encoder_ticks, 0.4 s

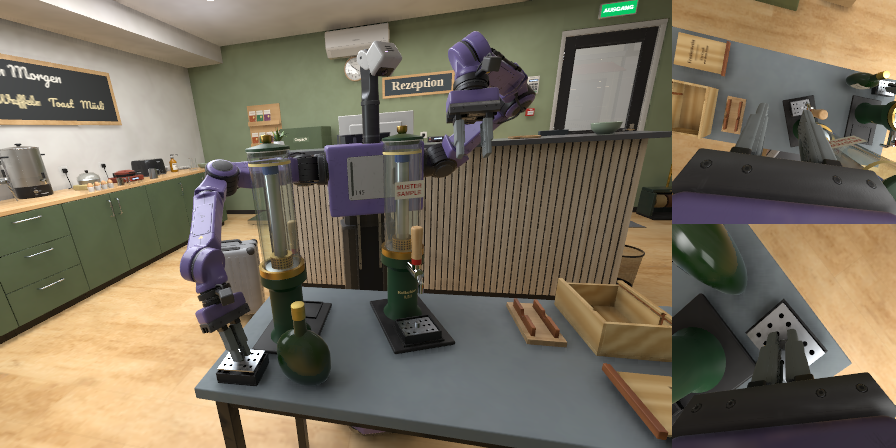R joints 102 61 49 76 113 51 -63, 594 -402 51, 29 31 -91, 72 -70 -1, 11. L joints 140 34 68 91 87 94 9, 547 118 443, 41 -11 -90, -26 -97 0, 40. Torso joints 678. Base. Camera 1161 -204 498, -96 5 -29, 7 100 -7
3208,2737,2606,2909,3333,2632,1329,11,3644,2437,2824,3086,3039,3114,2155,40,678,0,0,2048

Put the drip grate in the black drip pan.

3183,2728,2613,2895,3347,2616,1321,0,3644,2437,2824,3087,3039,3114,2155,40,678,0,0,2048
